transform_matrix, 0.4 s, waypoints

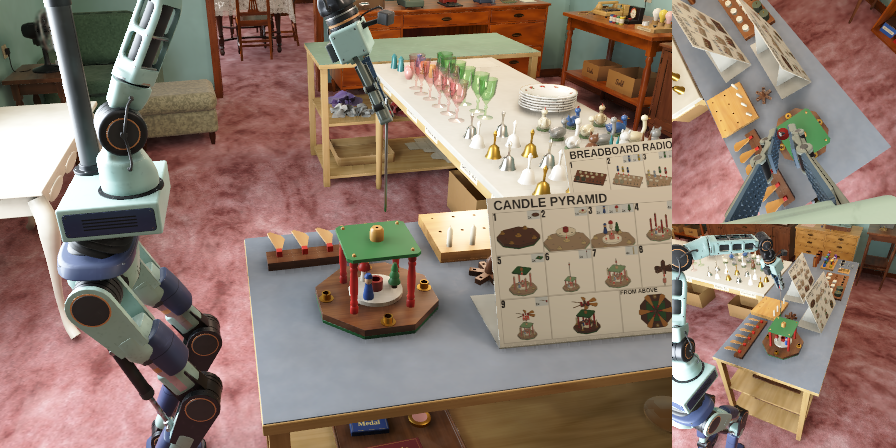R 581 -233 431, 39 -13 -91, -32 -95 0, 16. Base. Camera 290 -1414 794, 14 88 -45, 99 -17 -2
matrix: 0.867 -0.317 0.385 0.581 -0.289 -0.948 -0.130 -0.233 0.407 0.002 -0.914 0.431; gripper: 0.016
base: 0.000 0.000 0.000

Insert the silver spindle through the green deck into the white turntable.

matrix: 0.859 -0.340 0.382 0.558 -0.310 -0.940 -0.139 -0.265 0.407 0.000 -0.914 0.424; gripper: 0.008
base: 0.000 0.001 0.000
